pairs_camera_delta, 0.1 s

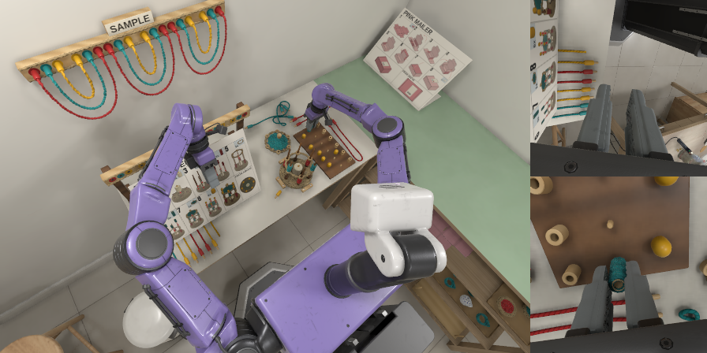R 210 -234 1307, -9 44 89, -81 48 -32, 17. L -158 13 855, 20 76 61, 54 43 -72, 19. Base. Camera 1096, 9 -44 -89

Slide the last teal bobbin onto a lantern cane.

R: position x=+0 y=-9 z=-35 grip=-4 | L: position x=+0 y=+0 z=+0 | base forward=+0 left=+0 turn_left=+0.0
